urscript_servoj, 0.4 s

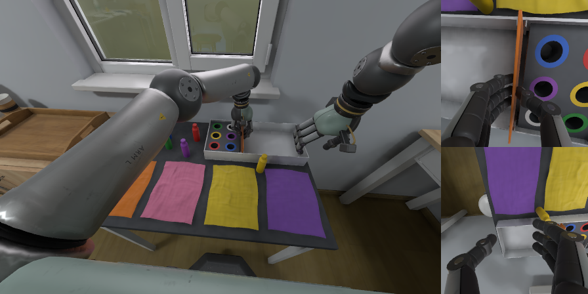R joints 149 45 -130 125 -70 25 73, 468 -248 231, 17 0 -98, 1 100 0, 62, tips 0 -41 145, 23 39 146, 0 39 146, -23 39 146. L joints 103 -17 -140 36 -54 57 67, 671 -53 75, -6 -13 -99, 0 99 -13, 0, tips 0 8 144, 23 -7 146, 0 -7 146, -23 -7 146. Torso joints 605. Base. Head 5 48. Camera 134 5 570, 66 6 -75, 9 -100 0
servoj([2.6024, 0.7921, -2.2695, 2.1828, -1.2161, 0.4403, 1.2699]) # right
rq_move(129) # right
set_thumb([0.000, -0.041, 0.145]) # right
set_index([0.023, 0.039, 0.146]) # right
set_middle([0.000, 0.039, 0.146]) # right
set_ring([-0.023, 0.039, 0.146]) # right
servoj([1.8059, -0.2939, -2.4520, 0.6274, -0.9406, 0.9904, 1.1648]) # left
rq_move(255) # left
set_thumb([0.000, 0.008, 0.144]) # left
set_index([0.023, -0.007, 0.146]) # left
set_middle([0.000, -0.007, 0.146]) # left
set_ring([-0.023, -0.007, 0.146]) # left
set_torso([0.605])
set_base([0.000, 0.000, 0.0000])
set_head([0.0857, 0.8381])

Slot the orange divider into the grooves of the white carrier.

servoj([2.6012, 0.7915, -2.2702, 2.1808, -1.2156, 0.4401, 1.2685]) # right
rq_move(128) # right
set_index([0.023, 0.040, 0.146]) # right
set_middle([0.000, 0.040, 0.146]) # right
set_ring([-0.023, 0.040, 0.146]) # right
servoj([1.7868, -0.2988, -2.4617, 0.6132, -0.9294, 0.9880, 1.1675]) # left
set_thumb([0.000, -0.017, 0.129]) # left
set_index([0.023, 0.009, 0.138]) # left
set_middle([0.000, 0.010, 0.137]) # left
set_ring([-0.023, 0.010, 0.138]) # left
set_base([0.000, 0.000, -0.0007])
